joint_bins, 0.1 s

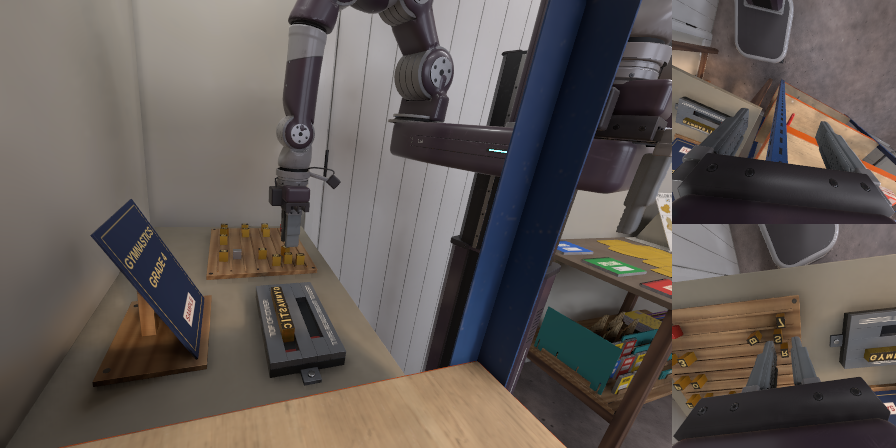R joints 9 33 52 91 4 5 0, 356 -237 924, -1 1 -100, 23 97 1, 23. L joints 5 3 22 141 0 14 -5, 269 207 1111, 0 0 -100, 0 100 0, 94. Torso joints 879. Base. Camera 672 307 1166, -60 -74 -30, -79 60 11

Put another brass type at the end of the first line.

129 129 129 126 126 128 130 62 128 128 128 128 128 128 128 255 128 128 128 128
